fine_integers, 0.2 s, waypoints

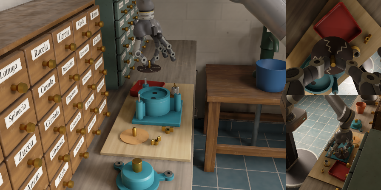R 668 -175 1024, -4 -3 -100, -75 -67 5, 8, tips 0 -18 175, 30 97 175, 0 13 178, -30 98 175. Camera 394 1028 1453, 22 -88 -43, -97 -23 -2
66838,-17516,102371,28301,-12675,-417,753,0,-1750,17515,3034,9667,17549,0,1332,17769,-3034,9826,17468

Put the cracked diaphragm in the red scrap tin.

68214,-21092,99157,28147,-13055,-236,0,0,-152,16818,3034,9443,17621,0,-1174,16563,-3034,9546,17625
